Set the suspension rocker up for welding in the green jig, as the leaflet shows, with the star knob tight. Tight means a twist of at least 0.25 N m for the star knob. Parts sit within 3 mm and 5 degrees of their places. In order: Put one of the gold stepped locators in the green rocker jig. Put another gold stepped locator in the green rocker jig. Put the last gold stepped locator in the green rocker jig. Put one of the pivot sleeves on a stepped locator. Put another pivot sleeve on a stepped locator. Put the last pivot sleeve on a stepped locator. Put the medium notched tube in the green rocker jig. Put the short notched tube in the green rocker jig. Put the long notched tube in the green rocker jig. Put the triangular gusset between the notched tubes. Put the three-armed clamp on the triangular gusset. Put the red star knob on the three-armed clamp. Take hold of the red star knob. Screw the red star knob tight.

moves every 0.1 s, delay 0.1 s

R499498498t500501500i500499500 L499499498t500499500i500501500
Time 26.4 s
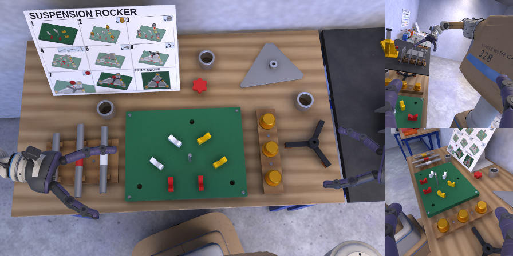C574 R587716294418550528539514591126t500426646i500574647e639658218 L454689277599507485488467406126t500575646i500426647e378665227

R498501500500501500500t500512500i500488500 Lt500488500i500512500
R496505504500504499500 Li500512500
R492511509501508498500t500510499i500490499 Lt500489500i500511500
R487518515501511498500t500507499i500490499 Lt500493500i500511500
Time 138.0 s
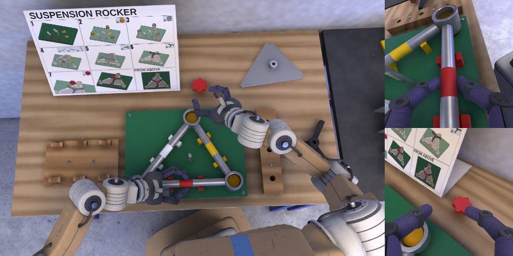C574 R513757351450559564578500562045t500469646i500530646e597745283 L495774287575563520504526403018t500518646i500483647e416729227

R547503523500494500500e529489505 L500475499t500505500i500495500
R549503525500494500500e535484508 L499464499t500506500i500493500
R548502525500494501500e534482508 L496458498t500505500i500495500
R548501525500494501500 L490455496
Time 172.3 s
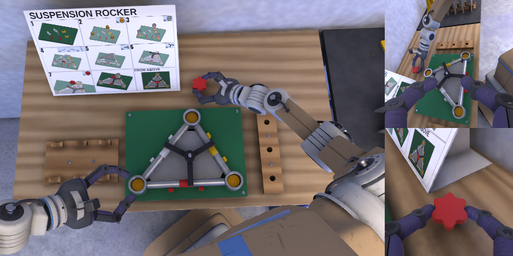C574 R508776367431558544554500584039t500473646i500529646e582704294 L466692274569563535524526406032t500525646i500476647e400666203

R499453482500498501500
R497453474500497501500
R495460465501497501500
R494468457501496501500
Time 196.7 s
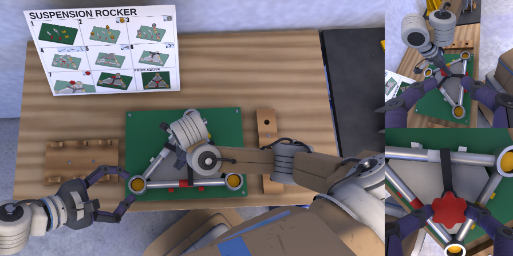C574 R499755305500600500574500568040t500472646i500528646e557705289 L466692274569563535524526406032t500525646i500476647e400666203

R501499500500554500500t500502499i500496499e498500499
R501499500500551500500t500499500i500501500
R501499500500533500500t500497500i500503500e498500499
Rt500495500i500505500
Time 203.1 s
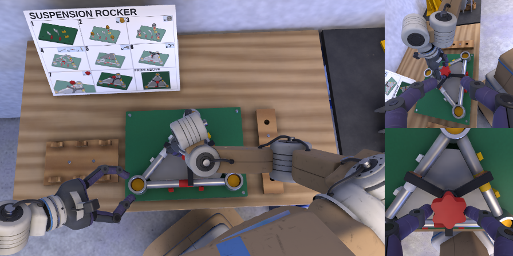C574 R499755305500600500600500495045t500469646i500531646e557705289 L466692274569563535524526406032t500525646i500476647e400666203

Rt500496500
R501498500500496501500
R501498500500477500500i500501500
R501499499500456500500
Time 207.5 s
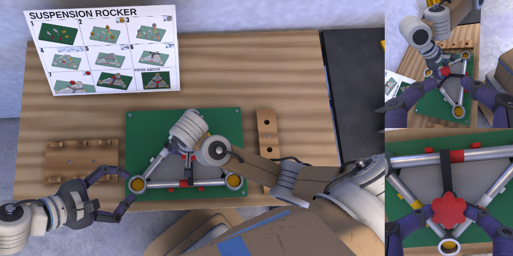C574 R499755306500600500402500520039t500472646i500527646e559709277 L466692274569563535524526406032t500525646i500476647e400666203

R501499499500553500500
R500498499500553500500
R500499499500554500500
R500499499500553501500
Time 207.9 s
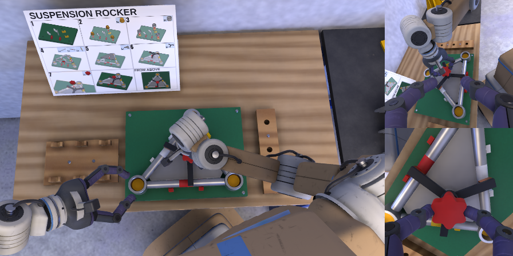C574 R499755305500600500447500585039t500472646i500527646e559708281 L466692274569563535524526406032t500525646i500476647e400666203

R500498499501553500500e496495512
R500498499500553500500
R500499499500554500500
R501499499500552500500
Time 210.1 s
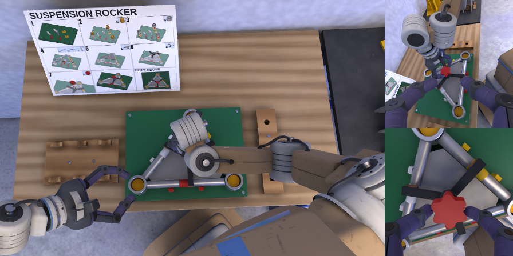C574 R499755305500600500594500465045t500470646i500531646e557705289 L466692274569563535524526406032t500525646i500476647e400666203

R502499500t500492500i500508500
Rt500495500i500505500
Ri500502500
R501495499501500501500t500494500i500506500
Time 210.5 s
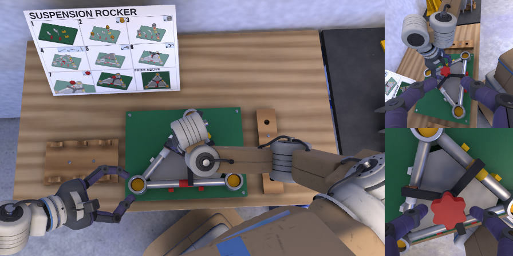C574 R499755305500600500593500464058t500463646i500537646e557705289 L466692274569563535524526406032t500525646i500476647e400666203

R501489499502498502500
R502480499504496505500
R503471500506494508500
R508471502508492509500
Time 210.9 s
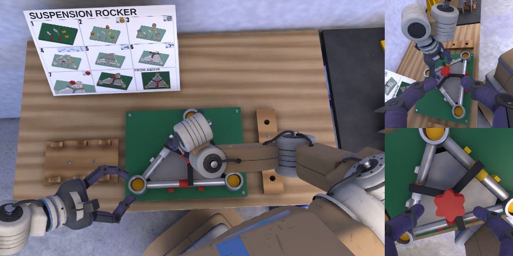C574 R499749305494600505595507468069t500457646i500542647e560704292 L466692274569563535524526406032t500525646i500476647e400666203

R515479506509491510500
R523489510509490512500
R530495514508490512500
R533498517509490512500e542514462
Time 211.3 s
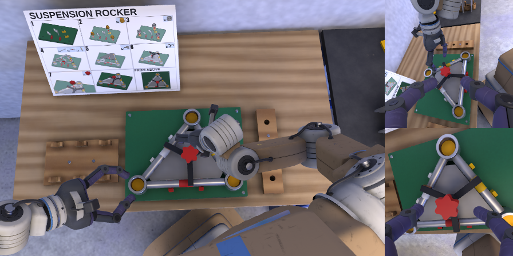C574 R506742309476596515595526484069t500457646i500543646e574703297 L466692274569563535524526406032t500525646i500476647e400666203

R532498518509490511500e526519438
R532499519509493509500e502518426
R534501519508495506500e479513430
R532504516506497504500e471506448
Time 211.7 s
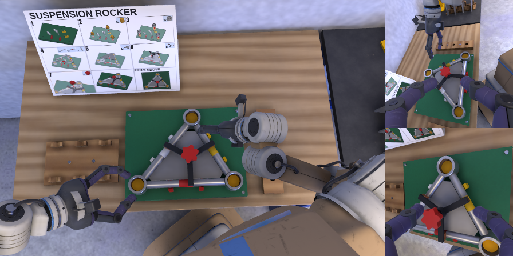C574 R521740318457588522590543501069t500457646i500543646e581711267 L466692274569563535524526406032t500525646i500476647e400666203

R523504511504499501500e479502473
R513502506502500499500e491500490
R507501502e497500497
hold
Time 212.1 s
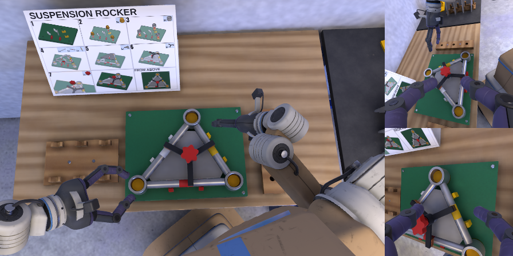C574 R527741322456586525589545504069t500457646i500543646e576711260 L466692274569563535524526406032t500525646i500476647e401666204

hold
R501499499500500500500
hold
hold
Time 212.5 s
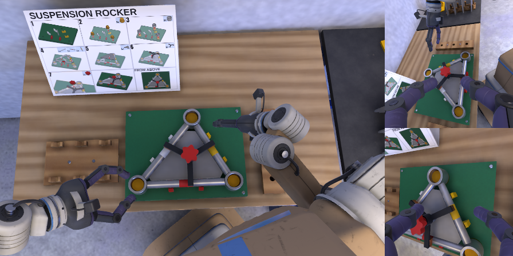C574 R527742322456586525590544504069t500457646i500543646e576711259 L466692274569563535524526406032t500525646i500476647e401666204

hold
hold
hold
hold
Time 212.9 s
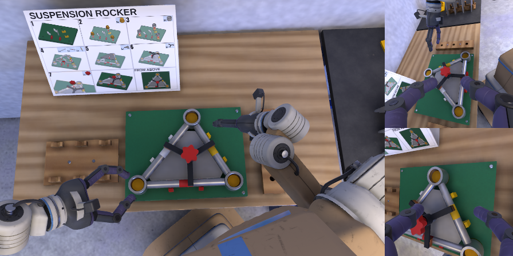C574 R527742322456586525590544504069t500457646i500543646e576711259 L466692274569563535524526406032t500525646i500476647e401666204

hold
hold
hold
hold
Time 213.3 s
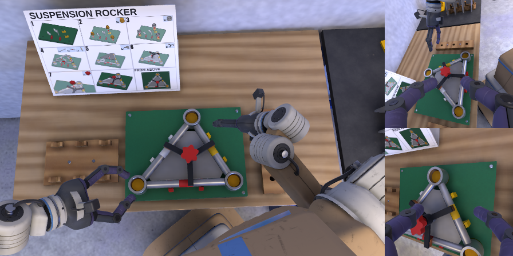C574 R527742322456586525590544504069t500457646i500543646e576711259 L466692274569563535524526406032t500525646i500476647e401666204

done
